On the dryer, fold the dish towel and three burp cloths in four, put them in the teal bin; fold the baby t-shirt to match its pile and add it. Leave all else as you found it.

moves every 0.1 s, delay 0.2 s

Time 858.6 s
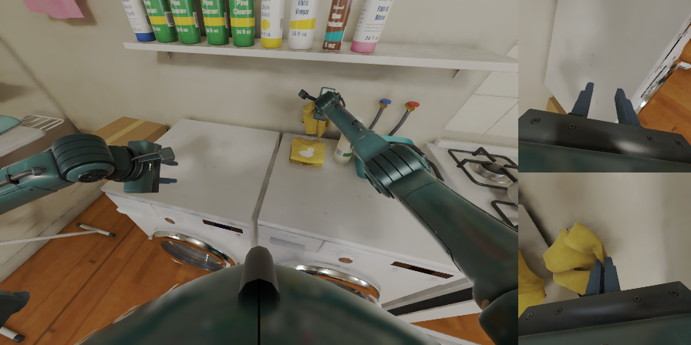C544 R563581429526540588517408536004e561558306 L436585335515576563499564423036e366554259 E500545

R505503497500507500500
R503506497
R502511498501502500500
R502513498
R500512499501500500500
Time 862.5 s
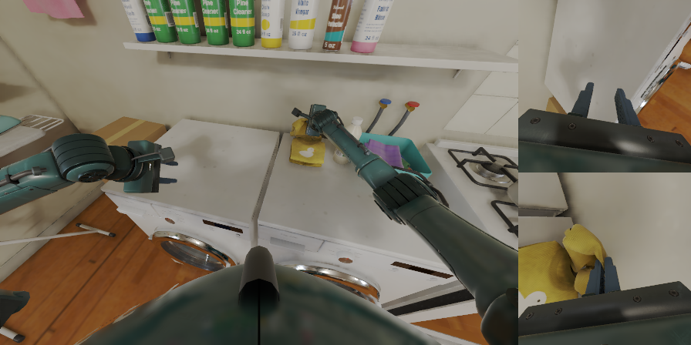C544 R551594420507546589511411545004e570572299 L436585335515576563499564423036e366554259 E500545

R498508487
R499509487499501500500
R499510488e508508492
R499511488e508508492
R499511488e507509491
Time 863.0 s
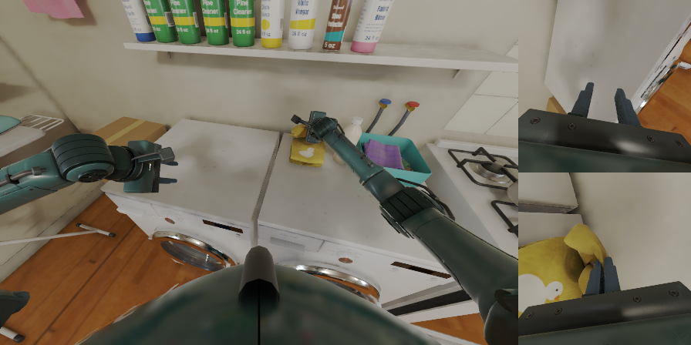C544 R550598413507546588511412545004e574578295 L436585335515576563499564423036e366554259 E500545

R499511487500501500500e506509491
R499510488
R499510488
R499510488
R499509488500501500500
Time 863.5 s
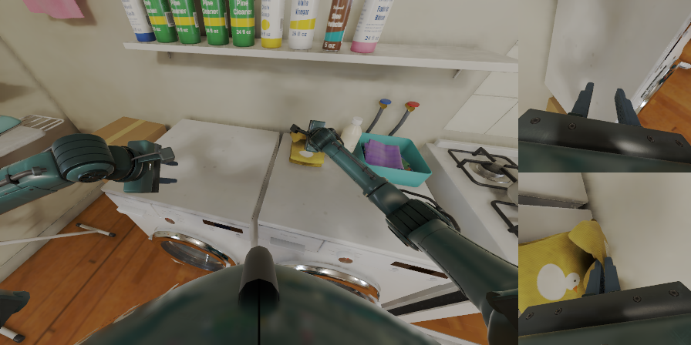C544 R550603406509546588512412545004e578582290 L436585335515576563499564423036e366554259 E500545

R499508488501501500500
R499507489
R499507490
R499506491500501500500
R499505492
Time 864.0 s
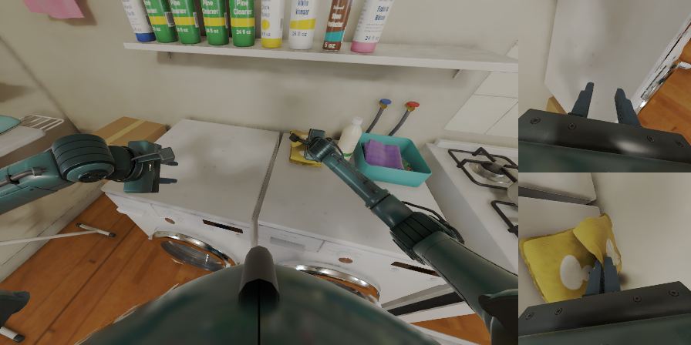C544 R549608400509545589512411544004e580587285 L436585335515576563499564423036e366554259 E500545

R499504493
R500504495
R500503497
hold
hold
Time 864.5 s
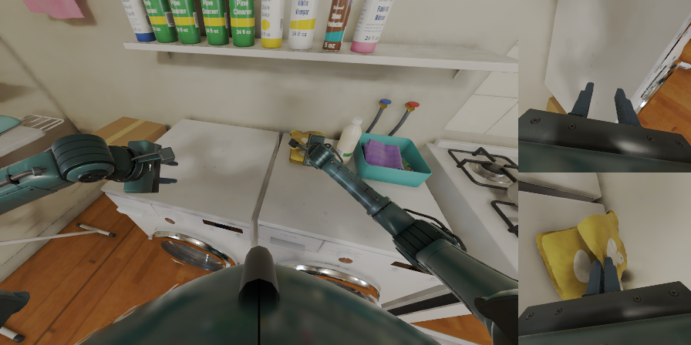C544 R549611396510545589513411544004e581589283 L436585335515576563499564423036e366554259 E500545

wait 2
R500500498501500499500
R500501496
R499503493
R499504492501500500500
R499505491
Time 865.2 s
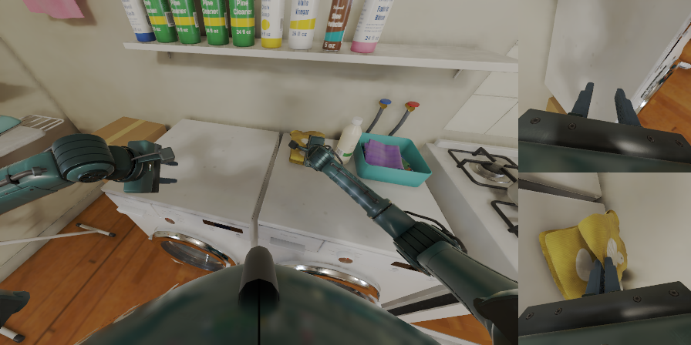C544 R549611395510544589512411543004e582590282 L436585335515576563499564423036e366554259 E500545

R500504490501500500500
R499504489501500499500
R498502490
R498502491
R499502492501500500500
